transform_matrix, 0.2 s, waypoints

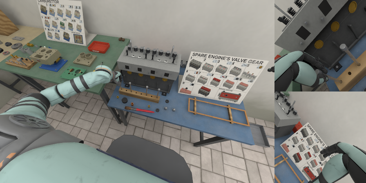R 456 -327 1118, 0 0 -100, 98 21 0, 81, tips 13 -10 103, 18 89 104, 3 90 105. L 469 301 841, 0 0 -100, -100 -6 0, 0, tips 13 -34 104, 20 -46 105, 5 -46 105. Base. Head 20 52. Camera 110 25 1390, 50 21 -84, 34 -94 -3
right matrix: -0.212 0.977 0.000 0.456 0.977 0.212 -0.003 -0.327 -0.003 0.000 -1.000 1.118; gripper: 0.081; thumb: 0.013 -0.010 0.103; index: 0.018 0.089 0.104; middle: 0.003 0.090 0.105
left matrix: 0.059 -0.998 -0.002 0.469 -0.998 -0.059 0.002 0.301 -0.002 0.002 -1.000 0.841; gripper: 0.000; thumb: 0.013 -0.034 0.104; index: 0.020 -0.046 0.105; middle: 0.005 -0.046 0.105
base: 0.000 0.000 0.000
head: 0.346 0.908

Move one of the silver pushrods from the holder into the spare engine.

right matrix: -0.212 0.977 0.000 0.456 0.977 0.212 -0.002 -0.327 -0.002 0.000 -1.000 1.118; middle: 0.003 0.089 0.105
left matrix: 0.059 -0.998 -0.001 0.470 -0.998 -0.059 0.002 0.301 -0.002 0.001 -1.000 0.875; thumb: 0.013 -0.041 0.102; index: 0.019 -0.043 0.104; middle: 0.005 -0.043 0.104
